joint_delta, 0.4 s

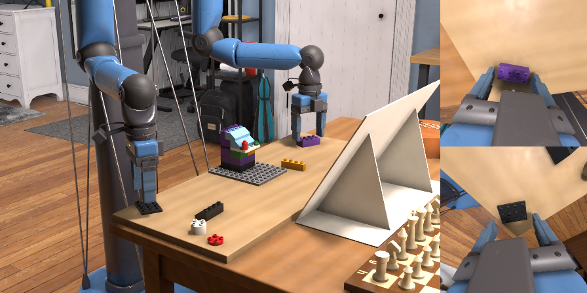R joints 25 -16 107 0 -92 -86, 301 -324 64, 0 0 -100, 87 -50 0, 76. L joints 15 -9 99 0 -90 -39, 356 293 50, 0 0 -100, -40 -92 0, 76. Torso joints 756. Base. Camera 1198 -1174 561, -59 74 -31, 78 62 -1

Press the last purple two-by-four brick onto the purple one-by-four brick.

L500503475500524499501 B500500500
